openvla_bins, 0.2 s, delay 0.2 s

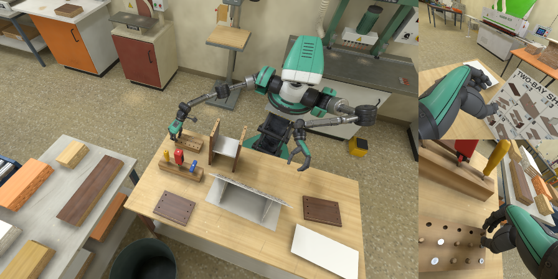R -212 -10 1418, -3 60 80, -63 61 -48, 15, tips 15 32 124, 23 62 125, 6 62 125, -10 40 66, -22 39 59. L 436 134 1084, -56 82 9, -70 -53 48, 42, tips 15 -18 124, 21 -75 126, 3 -75 125, -13 -76 122, -28 -78 109. Base. Camera 1209, 3 -60 -80

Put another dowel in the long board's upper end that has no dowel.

128 131 132 128 129 129 38 128 128 128 128 128 128 128 128 128 128 128 128 128 128 128 128 128 128 128 128 128 113 128 128 128 128 128 128 128 128 128 128 128 128 128 128 128 128 128 128
